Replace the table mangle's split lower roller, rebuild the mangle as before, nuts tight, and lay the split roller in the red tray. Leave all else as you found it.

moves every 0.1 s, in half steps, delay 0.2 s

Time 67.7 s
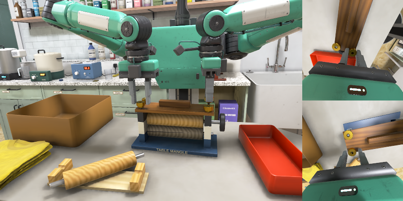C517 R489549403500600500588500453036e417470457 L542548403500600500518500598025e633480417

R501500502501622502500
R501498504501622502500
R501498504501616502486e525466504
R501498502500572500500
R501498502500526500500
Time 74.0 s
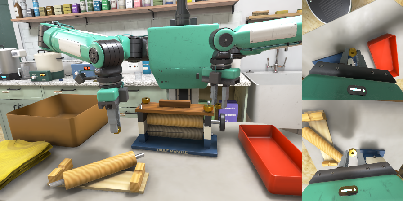C517 R469566389500600500514500599025e406495455 L555560419500600500565500424025e648496419

R496554499500518500500 L512572517500554500500
R500538500 L508562510500530500500
R501522502 L502546506500512500500
R501510504 L501532502
L500520500
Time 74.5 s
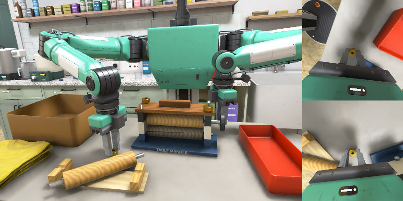C517 R467582387500600500547500588025e407502454 L559579423500600500510500400025e650508419

L500510500
hold
L501504502500500500500
hold
R500498500500500500500 L500498500
hold
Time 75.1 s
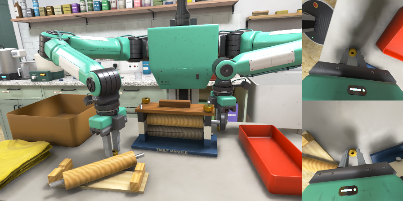C517 R467582387500600499547501588025e407502454 L559582423500600500509500400025e650509419

hold
hold
R501500504500500500516 L501500502500500500516
hold
hold
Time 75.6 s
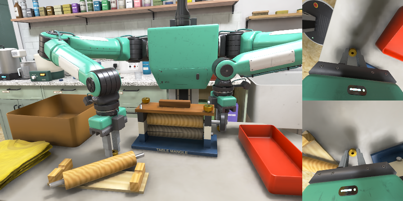C517 R467583386500600499547501588035e407502454 L559582423500600500509500400031e650509419

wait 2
R499498503
R499500504 L501496504
R501490504 L501486504
R501474502 L499472503
R501448502500502500500 L498448501498504501500
R502426506500506500500 L497424499498508501500
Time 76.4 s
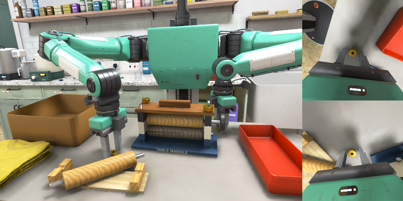C517 R467582387500600500547500588041e406502454 L559581423500600500509500400041e650509419

R506408511500518500500 L496406495500518500500
R512400515501532502500 L492400488500530500500e495450504
R519406523501552502500 L486406478500552500500e487452500
R526414531501574502500e508446510 L480412467500574500500
R528438537502588499500e508454510 L476434462500590500500
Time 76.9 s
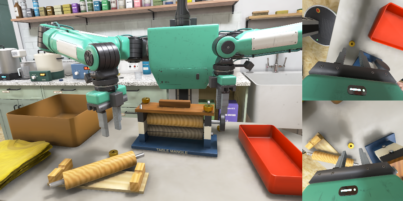C517 R468560389500600499562501578041e406491457 L557559421500600500491499400041e650496421

R533458539500596500500 L473454461500598500500
R533472539501600502500 L473470459500602500500
R533476539501602502500 L474476456500602500500
R531478540501600502500 L474478456500602500500e466504482
R532480542500602500503 L473478459500602500503e469502484
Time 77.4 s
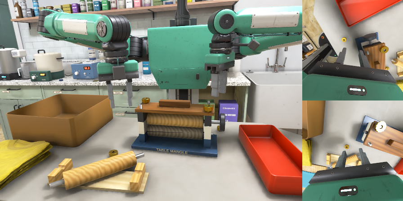C517 R476548397500600499599500515041e407482459 L551546411500600500425500433041e644494418

R532480542500602500500 L473478459498602501500e467504484
R534480541502600499500e519460506 L473478459498602501500e467508484
R533480539503600501500 L474480458500602500500e467510484
R532482537501600502500 L474484458500602500500e465508485
R530490536501590502500 L476494462498592501500e467512486
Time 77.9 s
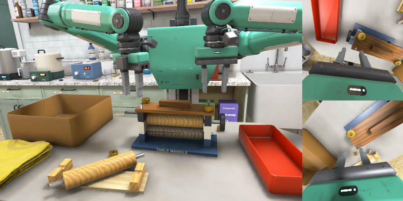C517 R484543407500600500572500431044e410472462 L544540400500600500402500520044e636495414

R526498531500576500500 L480504469498578501500e473514489
R519508523500556500500 L486514479500554500500
R511514513500534500500 L492522490500530500500
R505512509500516500500 L497518497498514501500
R501504504500506500500
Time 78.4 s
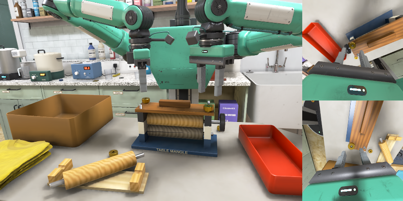C517 R491542415500600499507500400044e415463463 L539540390500600500441500581044e628498411

hold
R501498502
hold
hold
R503512501500506500497 L501512502500500500497
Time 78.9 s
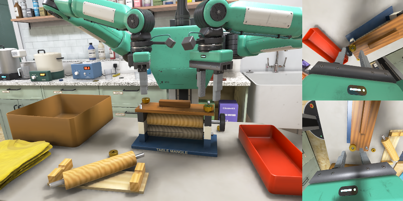C517 R491543416500600500499500400044e416463463 L538542390500600500447500584044e628499410

R505528502500510500496 L501526504
R503536503500508500500 L501534504
R503534501500506500493 L501532502501500502492
R501524502 L499524503
R501512502 L501510504500500500500
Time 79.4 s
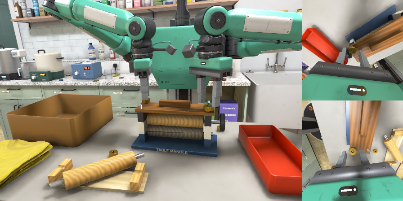C517 R492549416500600500494500400033e416464461 L538548390500600500447500585033e628502410

L501502504
hold
R501498502500500500481 L501498502500500500480
R501498502
hold
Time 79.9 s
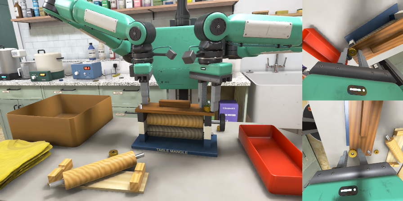C517 R492552416500600500493500400025e417466460 L538550390500600500446500584025e629504410

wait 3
L499498503500452500500
R501498502500492500500 L499498503500404500500
R501498502500452500500 L499498503500382500500e498488501
R501498502499408498500 L501498502500382500500
R501498502499384498500 L501498502500382500500
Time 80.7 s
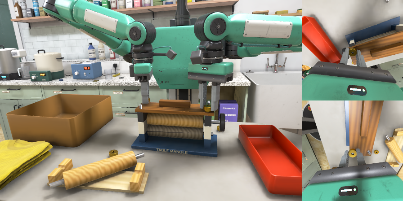C517 R492552416500600500495500400025e416466460 L538550390500600500422500562024e629503410

R501498502499382498500e487532492 L501498502500382500500
R501498502499380498500 L501498502502380499500
R501498502499380498500 L501498502502380499500e498488501
R499498503501380497500 L501498502501382497500
R499498503501382497500e492526494 L501498504499382498500
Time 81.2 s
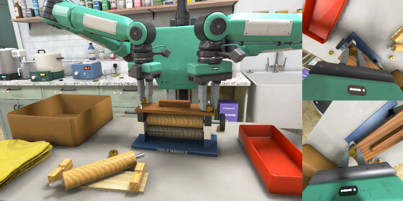C517 R492552416499600500579500439025e413473458 L538550390499600500408499461024e629501411

R499498503499382498500 L503498503501380497500
R499498503499382498500 L503498503501380497500
R498498501499382498500e494526494 L503498503501384497500e496484501
R498498501499380498500 L503498503501382497500
R498498501501382497500 L501498504501382497500
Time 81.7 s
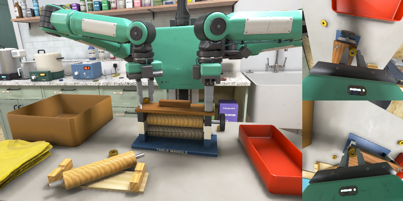C517 R492552416499600500591501541025e411480457 L538550390499600500492500400024e629498411

R498496501501382497500e494522496 L501498504502382499500
R498496501501382497500 L501498504502382499500
R498496501501382497500 L502498506502382499500
R498496501501382497500e497520497 L502498506502382499500e497482503
R498496501500382500500 L502498506502382499500
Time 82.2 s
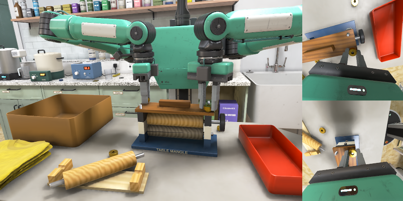C517 R492552416500600500495500600025e409487455 L538550390500600500589500455024e629493412

R498496501500382500500 L502498506502382499500
R498498501500382500500e498520494 L502498506502382499500
R498498501499382498500 L501498504502384499500
R498498501499382498500e497512499 L499498504502382499500
R496496501499382498500 L499498504501382497500
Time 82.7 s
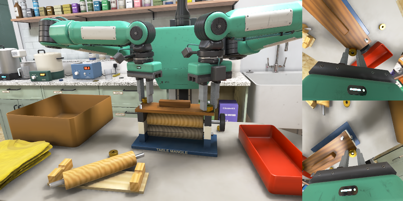C517 R492552416500600500409500543025e408492454 L538550390499600500582501557024e629488413

R496496501499382498500 L499498504501390497500
R496496501499380498500e499518496 L499498504502428499500e492484503
R498496501499388498500
R498498501499430498500 L501498504502496499500
R496498501500474500500
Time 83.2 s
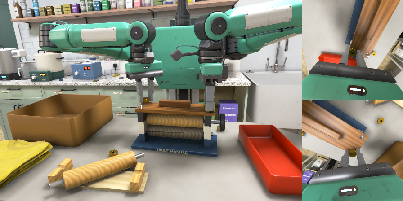C517 R493552416500600500414500449025e408495454 L538550390499600499512501599024e628484414

hold
hold
R499498503500500500500
hold
hold
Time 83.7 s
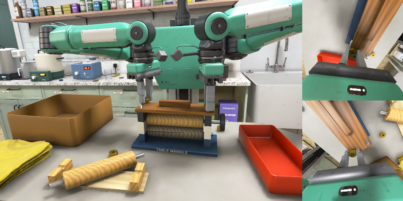C517 R493552416500600500434499424025e408496454 L538550390500600499510501599024e628483414

hold
R501498502500500500500
hold
hold
hold
R501498502500500500500
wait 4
R501498502500500500511
hold
hold
hold
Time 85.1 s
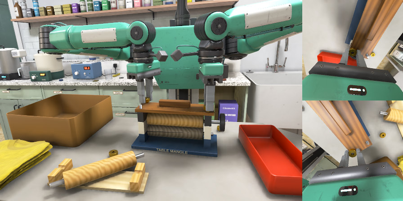C517 R493552416500600500435499424026e408496453 L538550390500600499511501599024e628484414

R501498502500524500500
R499498503500568500500
R499498503500602500500
R499498503500616500500e501482504
R501498502501618502500
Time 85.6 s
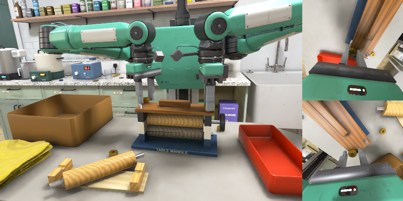C517 R492552416500600500414500448036e408496454 L538550390500600499511501599024e628483414

R501498504501620502500
R501498504499620503500
R501498504499622503500
R503498503500620500500e506484500 L499498504502500499511
R503498501500620500500
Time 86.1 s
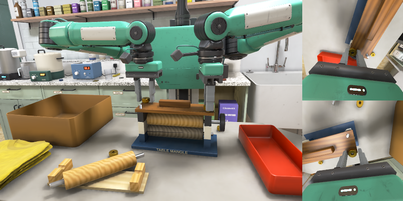C517 R492552416500600500409500542036e408492454 L538550390500600499511501599024e628483414

R501498502498620501500 L499498504502518499500
R501498502498620501500e505482502 L501498502500564500500
R501498502500620500500 L500498500501602502500
R501498502501620502500 L503498501501618502500
R501498502501622502500e507478502 L503500501500622500500
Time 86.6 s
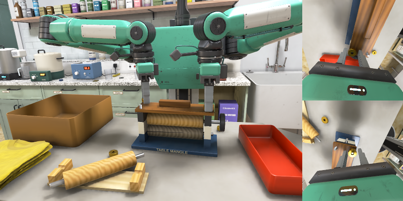C517 R493552416500600499496500600036e409487455 L538550390500600500530500595035e628485414

R501498502500620500500 L501498502498620501500
R501498502498620501500 L499498503498622501500
R501498504499618503500e509478501 L499498503500622500500e499516496
R501498504501618502500 L501500502500620500500
R501498502500622500500 L501498502501622502500
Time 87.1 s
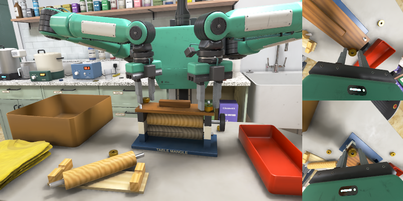C517 R493552416500600500588500548036e410482456 L538550390500600500599500516035e629491412

R501498502500622500500e511478502 L501498502501622502500
R501498502501620502500 L501498502500622500500
R503498501501622502500 L501500502500622500500e497512497
R501498502501620502500 L501498502501622502500
R501498502501620502500e517468505 L501498502501622502500
